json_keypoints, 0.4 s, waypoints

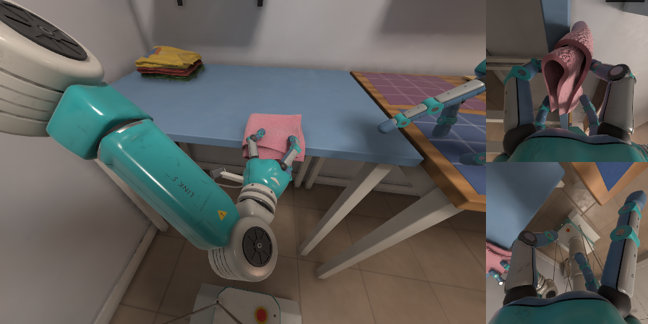R 370 -249 892, 1 1 -100, -100 2 -1, 41, tips 0 -27 123, 92 0 112, 0 27 123, -96 0 108. L 430 -16 798, 98 -19 -3, 16 69 70, 75, tips 0 45 123, 42 0 123, 0 -43 123, -40 0 123. Base. Head 9 46. Camera 156 12 1031, 69 10 -72, 15 -99 0
{"right": {"points": [369.5, -249.6, 1011.6, 400.5, -249.0, 891.8, 340.0, -248.1, 891.4], "thumb": [0.0, -26.9, 122.8], "index": [92.0, 0.0, 112.2], "middle": [0.0, 27.0, 122.8], "ring": [-96.2, 0.0, 108.4]}, "left": {"points": [312.3, 6.3, 801.5, 437.6, 17.0, 831.0, 422.8, -49.1, 764.2], "thumb": [0.0, 45.3, 122.8], "index": [42.1, 0.0, 123.3], "middle": [0.0, -43.3, 123.3], "ring": [-40.3, 0.0, 122.9]}, "base": [0.0, 0.0, 0.000], "head": [0.151, 0.801]}

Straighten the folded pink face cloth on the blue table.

{"right": {"points": [369.7, -249.6, 1011.5, 400.8, -249.0, 891.7, 340.3, -248.1, 891.3], "thumb": [0.0, -27.1, 122.7], "index": [96.0, 0.0, 108.2], "ring": [-96.3, 0.0, 108.3]}, "left": {"points": [312.3, 6.3, 801.5, 436.3, 11.5, 825.4, 423.9, -43.6, 769.7], "thumb": [0.0, 36.6, 122.8], "index": [33.9, 0.0, 123.3], "middle": [0.0, -34.9, 123.4], "ring": [-32.0, 0.0, 123.0]}}
